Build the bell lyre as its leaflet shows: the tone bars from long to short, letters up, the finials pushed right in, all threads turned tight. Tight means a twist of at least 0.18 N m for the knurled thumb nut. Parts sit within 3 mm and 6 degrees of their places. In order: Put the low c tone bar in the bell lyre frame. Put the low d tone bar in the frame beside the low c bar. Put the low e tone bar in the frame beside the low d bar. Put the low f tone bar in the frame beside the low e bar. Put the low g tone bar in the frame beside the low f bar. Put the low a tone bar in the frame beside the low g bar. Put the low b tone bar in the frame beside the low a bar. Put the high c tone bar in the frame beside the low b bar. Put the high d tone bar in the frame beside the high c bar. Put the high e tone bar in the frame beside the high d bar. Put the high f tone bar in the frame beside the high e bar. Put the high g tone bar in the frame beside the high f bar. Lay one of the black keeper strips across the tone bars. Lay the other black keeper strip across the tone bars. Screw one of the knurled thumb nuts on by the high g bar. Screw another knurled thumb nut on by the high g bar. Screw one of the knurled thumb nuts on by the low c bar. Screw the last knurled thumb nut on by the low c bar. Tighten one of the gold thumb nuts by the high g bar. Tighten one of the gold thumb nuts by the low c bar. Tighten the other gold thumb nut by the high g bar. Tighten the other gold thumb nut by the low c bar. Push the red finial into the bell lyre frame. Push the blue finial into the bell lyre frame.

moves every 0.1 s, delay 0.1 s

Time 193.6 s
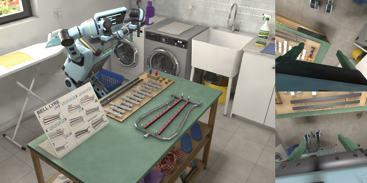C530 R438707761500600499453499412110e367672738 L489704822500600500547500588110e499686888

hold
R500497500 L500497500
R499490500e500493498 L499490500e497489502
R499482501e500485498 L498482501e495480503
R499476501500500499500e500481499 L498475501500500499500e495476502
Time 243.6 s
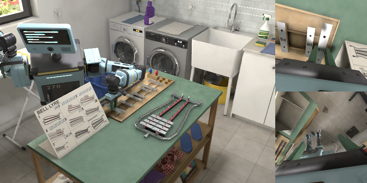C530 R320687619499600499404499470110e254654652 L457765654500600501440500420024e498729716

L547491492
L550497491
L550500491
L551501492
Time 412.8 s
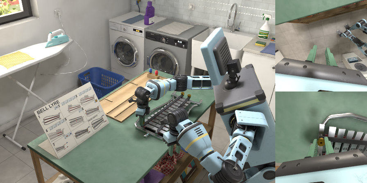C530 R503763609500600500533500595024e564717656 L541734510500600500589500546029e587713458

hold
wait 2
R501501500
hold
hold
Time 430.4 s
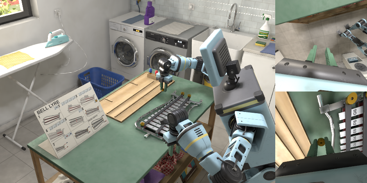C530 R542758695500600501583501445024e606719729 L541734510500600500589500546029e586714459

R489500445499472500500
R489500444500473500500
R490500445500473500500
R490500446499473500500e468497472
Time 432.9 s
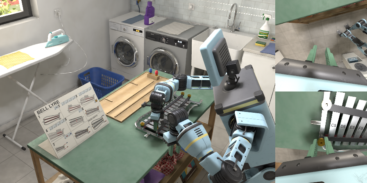C530 R524761594500600500528500596024e564718659 L541734510500600500589500546029e587714459

R504503499
R502504500
R500505500
R499506500
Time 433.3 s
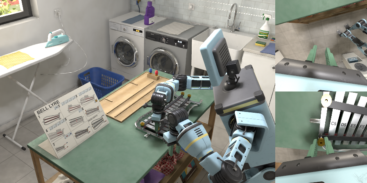C530 R526762594500600500528500596024e564719660 L541734510500600500589500546029e587714459

R500506500
R500506500
R500500500
hold
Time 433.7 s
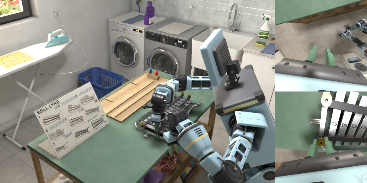C530 R526763594499600500528500596024e564719660 L541733510500600500589500546029e587714459

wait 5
R500501500
R500501501
hold
hold
R499502501
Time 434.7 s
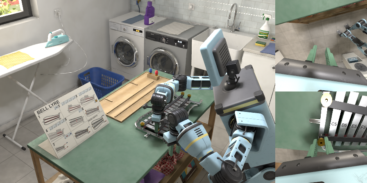C530 R526763594500600500528500596024e564719660 L541733510500600501589500546029e587714459

hold
R500502501
R501502501
R501504500
R500505500
R500507500
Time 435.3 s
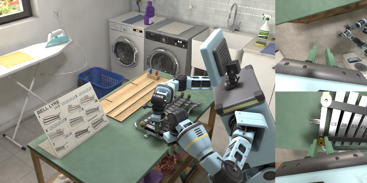C530 R526763594499600500528500596024e564719660 L541733510500600500589500546029e587714459

R500509500
R500500500
hold
hold
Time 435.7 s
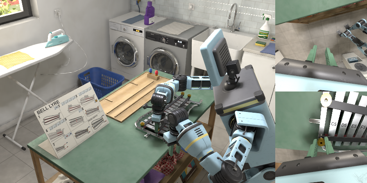C530 R526763594500600500528500596024e564719660 L541734510500600500589500546029e587714459

R500500500
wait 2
R500500500
R500501500
R500502500
R500503500
hold
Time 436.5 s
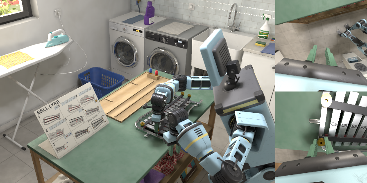C530 R525764594500600500528500596024e564719660 L541733510500600500589500546029e587714459

hold
R501500500
R501501500
R501502500
R501503500
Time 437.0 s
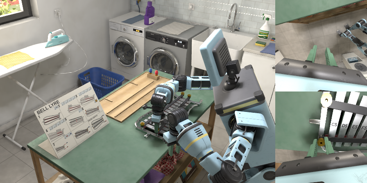C530 R525764594499600500528500596024e564720660 L541734510500600500589500546029e587714459

hold
hold
hold
R501501500
hold
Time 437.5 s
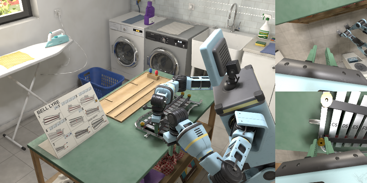C530 R525765594499600500528500596024e564720660 L541734510500600500589500546029e587714459

R501502500
hold
hold
R501500500
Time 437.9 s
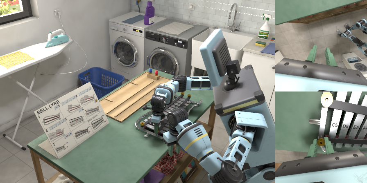C530 R525766594500600500528500596024e564720660 L541733510500600500589500546029e587714459

R501501500
R501502500
hold
hold
hold
hold
R500502500
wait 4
R501501500
hold
R500502499
hold
hold
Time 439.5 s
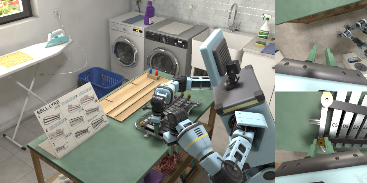C530 R525766594500600500528500596024e564720660 L541733510500600500589500546029e587714459

R499502500
hold
R499501501
hold
R500502502
hold
R501502501
hold
R502502502
R502502501
R503502500
R502502499
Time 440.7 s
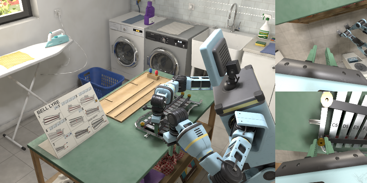C530 R525766594499600500528501596024e564721660 L541734510500600501589500546029e587714459

R501502498
R500502498
hold
R499501499500499499500
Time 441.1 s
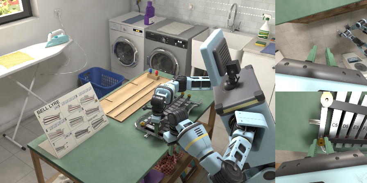C530 R525766594499600500528500596024e564720660 L541733510500600500589500546029e587714459

R499502500
hold
R499501500
hold
R498502499
R497502499
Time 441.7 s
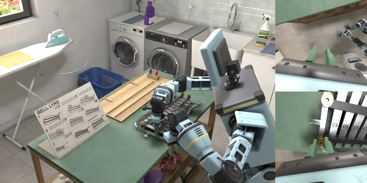C530 R525766594500600500527500596024e564720660 L541733510500600500589500546029e587714459

R496502499
R499500500500500500500
hold
hold
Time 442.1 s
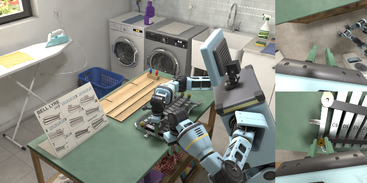C530 R525766594501600500527500596024e564721659 L541734510500600500589500546029e587714459

hold
hold
R499500499500504500500
R499500499500523500500
R499500499501544501500
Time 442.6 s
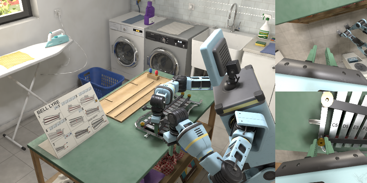C530 R525766594501600500533500594024e564721659 L541733510500600500589500546029e587714459

R499500499501554501500
R499500499501556501500
R499500499500556501500
R499500499500556501500
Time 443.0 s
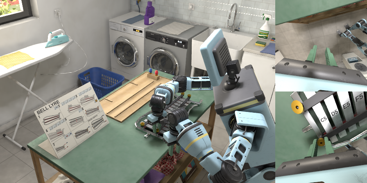C530 R525766594501600500585499552024e564721659 L541733510500600500589500546029e587714459

R498500499500556501500
R498500499501557501500
R498500499501557501500
R498500499501557501500
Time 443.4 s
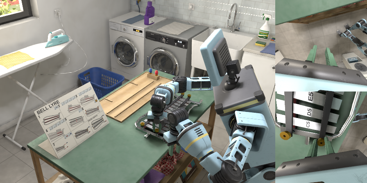C530 R526766594501600500592499461024e564722659 L541733510500600500589500546029e587714459

R497500499500556501500
R497500499501557501500
R497500499501557501500
R497500499501557501500
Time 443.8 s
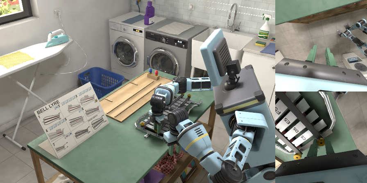C530 R526766594502600500543499410024e564723659 L541733510500600500589500546029e587714459

R497500499501556502500
R497500500501556502500
R497500500501556501500e500507497
R497500500501556501500
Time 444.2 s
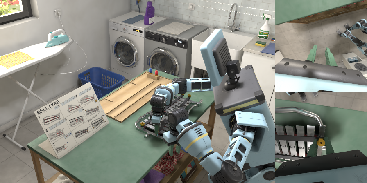C530 R526766594501600499453500412024e564726659 L541733510500600500589500546029e587714459

R497500500501557501500
R497500500501553500500
R498500500501534500500
hold
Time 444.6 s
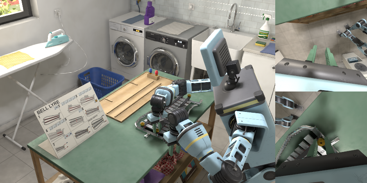C530 R526766594501600499407501464024e564728658 L541733510500600500589500546029e587714459

hold
hold
R500500500500500500500
hold
hold
hold
R500500500500500500513
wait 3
